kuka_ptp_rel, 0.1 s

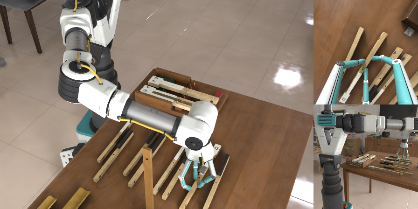R joints 101 68 -108 71 -84 76 12, 584 -506 757, 0 0 -100, -99 17 0, 27, tips 0 -7 200, 23 14 200, -23 14 200. Torso joints 244. Base. Camera 728 -1265 1764, -26 71 -66, 94 33 -2

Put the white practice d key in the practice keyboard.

PTP_REL {A1 1.12, A2 0.37, A3 0.42, A4 0.58, A5 -0.27, A6 1.43, A7 0.26}
GRIP(12.9)
